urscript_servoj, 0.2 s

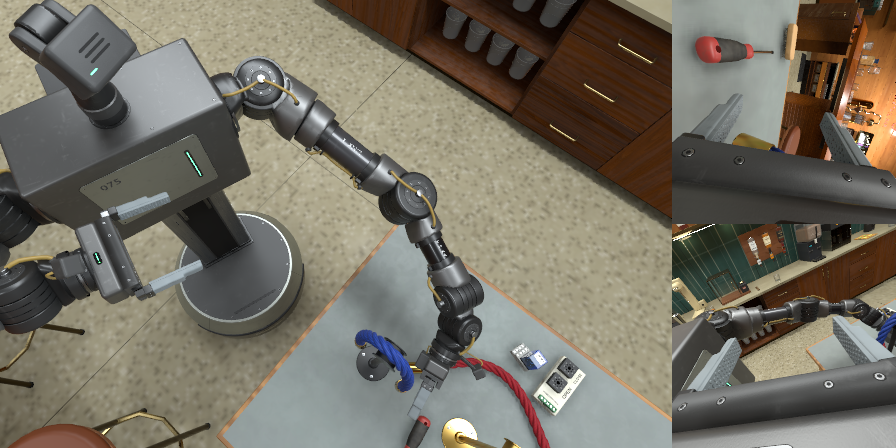R joints 104 42 -65 144 -28 -3 -49, 314 10 577, 1 98 -19, 100 -3 -9, 110. L joints 66 31 -79 41 -29 39 -51, 753 243 139, 46 -79 -41, 6 -43 90, 93. Torso joints 801. Camera 617 95 1169, -30 20 -93, 52 85 1
servoj([1.8229, 0.7307, -1.1298, 2.5093, -0.4906, -0.0481, -0.8568]) # right
rq_move(0) # right
servoj([1.1453, 0.5434, -1.3707, 0.7107, -0.5029, 0.6884, -0.8947]) # left
rq_move(39) # left
set_torso([0.801])

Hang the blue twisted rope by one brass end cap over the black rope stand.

servoj([1.8245, 0.7288, -1.1299, 2.5103, -0.4914, -0.0503, -0.8547]) # right
servoj([1.1777, 0.5995, -1.4482, 0.6819, -0.4624, 0.7713, -1.0151]) # left
